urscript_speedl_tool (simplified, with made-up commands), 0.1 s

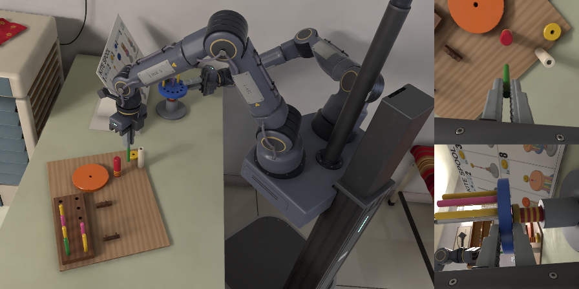R 18 990 1353, -87 0 -50, 0 100 0, 14. L -140 916 938, -1 100 0, 53 1 85, 8. Base. Camera 1100, 10 69 72, 99 -14 0

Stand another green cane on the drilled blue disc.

right: speedl(in_tool([0.000, 0.000, 0.000, 0.00, 0.00, 0.00]), a=5)
right: rq_move(255)
left: speedl(in_tool([0.037, 0.231, -0.033, 0.01, 0.00, 0.25]), a=5)
left: rq_move(255)
set_base([0.000, 0.000, 0.00])
